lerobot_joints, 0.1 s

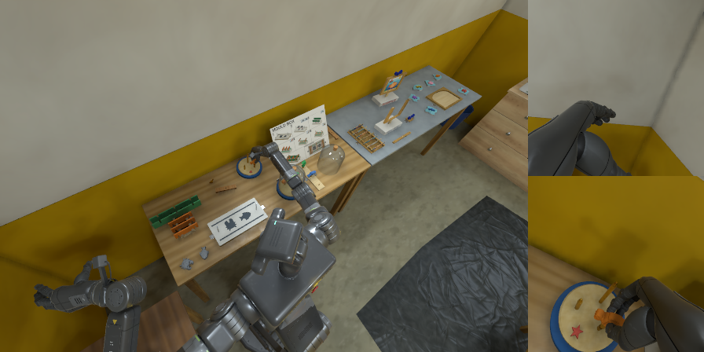R joints 43 30 -10 58 32 -62 9, 629 -419 897, 4 15 -99, 97 -25 0, 10, tips 14 34 124, 23 58 126, 6 60 125, -10 43 56, -22 42 51. L joints 29 98 12 128 47 -94 123, 387 492 1386, 86 11 -50, -3 -97 -25, 96, tips 15 12 123, 21 -106 124, 4 -106 125, -13 -107 122, -28 -104 102. Torso joints 368. Base. Camera -91 214 2139, 40 -40 -83, -68 -74 3
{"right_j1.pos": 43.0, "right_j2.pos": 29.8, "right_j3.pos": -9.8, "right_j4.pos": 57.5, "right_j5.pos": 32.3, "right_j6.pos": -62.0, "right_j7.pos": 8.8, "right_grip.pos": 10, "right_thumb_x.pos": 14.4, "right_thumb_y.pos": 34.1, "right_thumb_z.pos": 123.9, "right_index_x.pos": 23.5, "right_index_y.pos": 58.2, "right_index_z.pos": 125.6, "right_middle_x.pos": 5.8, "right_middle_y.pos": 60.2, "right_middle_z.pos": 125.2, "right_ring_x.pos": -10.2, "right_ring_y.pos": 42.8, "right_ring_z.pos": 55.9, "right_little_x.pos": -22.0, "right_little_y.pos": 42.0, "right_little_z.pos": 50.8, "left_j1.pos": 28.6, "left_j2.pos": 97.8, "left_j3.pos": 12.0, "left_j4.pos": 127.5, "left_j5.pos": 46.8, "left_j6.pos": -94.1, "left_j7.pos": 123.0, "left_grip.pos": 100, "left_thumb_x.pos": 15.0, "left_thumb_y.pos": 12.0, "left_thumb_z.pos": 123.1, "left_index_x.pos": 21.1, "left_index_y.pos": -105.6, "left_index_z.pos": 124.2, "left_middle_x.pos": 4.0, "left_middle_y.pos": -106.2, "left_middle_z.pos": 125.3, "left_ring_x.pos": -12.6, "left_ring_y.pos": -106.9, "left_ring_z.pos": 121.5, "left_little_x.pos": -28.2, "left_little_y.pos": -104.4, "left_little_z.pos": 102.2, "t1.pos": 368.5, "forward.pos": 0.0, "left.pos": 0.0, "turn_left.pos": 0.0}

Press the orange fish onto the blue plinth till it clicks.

{"right_j1.pos": 43.0, "right_j2.pos": 29.6, "right_j3.pos": -9.8, "right_j4.pos": 56.5, "right_j5.pos": 32.4, "right_j6.pos": -61.0, "right_j7.pos": 8.3, "right_grip.pos": 0, "right_thumb_x.pos": 16.1, "right_thumb_y.pos": 47.8, "right_thumb_z.pos": 119.2, "right_index_x.pos": 22.0, "right_index_y.pos": 50.4, "right_index_z.pos": 122.6, "right_middle_x.pos": 6.0, "right_middle_y.pos": 53.4, "right_middle_z.pos": 122.0, "right_ring_x.pos": -10.5, "right_ring_y.pos": 42.3, "right_ring_z.pos": 55.7, "right_little_x.pos": -21.5, "right_little_y.pos": 41.6, "right_little_z.pos": 51.1, "left_j1.pos": 28.6, "left_j2.pos": 97.8, "left_j3.pos": 12.0, "left_j4.pos": 127.5, "left_j5.pos": 46.8, "left_j6.pos": -94.1, "left_j7.pos": 123.0, "left_grip.pos": 100, "left_thumb_x.pos": 15.0, "left_thumb_y.pos": 11.9, "left_thumb_z.pos": 123.1, "left_index_x.pos": 21.1, "left_index_y.pos": -105.6, "left_index_z.pos": 124.2, "left_middle_x.pos": 4.0, "left_middle_y.pos": -106.2, "left_middle_z.pos": 125.3, "left_ring_x.pos": -12.6, "left_ring_y.pos": -106.9, "left_ring_z.pos": 121.5, "left_little_x.pos": -28.2, "left_little_y.pos": -104.3, "left_little_z.pos": 102.2, "t1.pos": 368.5, "forward.pos": 0.0, "left.pos": 0.0, "turn_left.pos": 0.0}
